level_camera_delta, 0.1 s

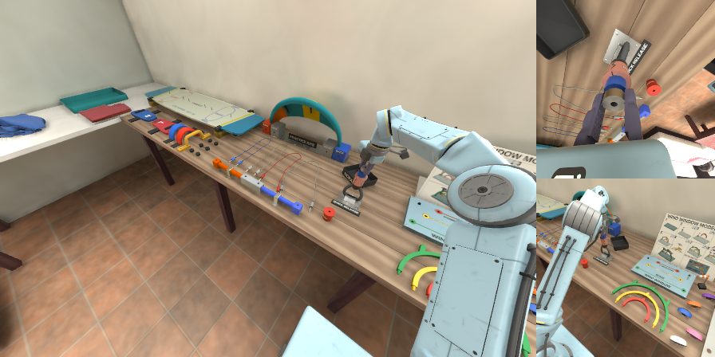R 371 445 507, 0 100 0, 8 0 -100, 27. Base. Camera 1460, 0 69 72, 100 0 0

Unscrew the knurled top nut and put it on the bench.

R506500502500451500473
